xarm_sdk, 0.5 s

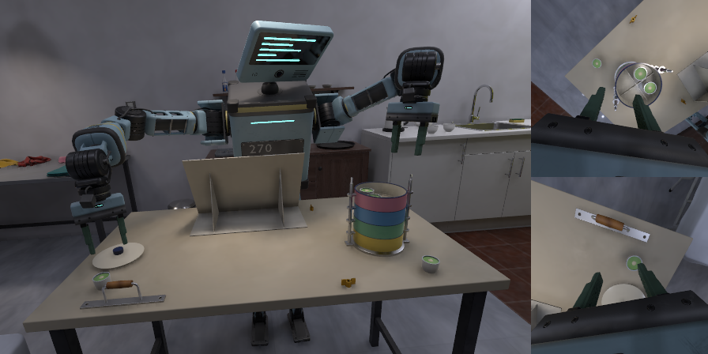R 603 -473 940, 11 8 -99, 52 -86 -1, 62. L 558 319 1127, 9 -11 -99, -80 -60 0, 50. Base. Camera 1261 -95 1287, -96 5 -29, 7 100 -5
right.set_servo_cartesian([602.8, -473.2, 939.8, -179.5, -7.7, 31.0])
right.set_gripper_position(482)
left.set_servo_cartesian([557.6, 318.5, 1126.7, -179.8, -8.0, -52.8])
left.set_gripper_position(387)
base.move(0.0, 0.0, 0.0)

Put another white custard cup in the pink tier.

right.set_servo_cartesian([609.5, -507.5, 912.4, -179.8, -7.4, 15.2])
left.set_servo_cartesian([557.4, 318.6, 1127.3, -179.8, -8.1, -52.8])
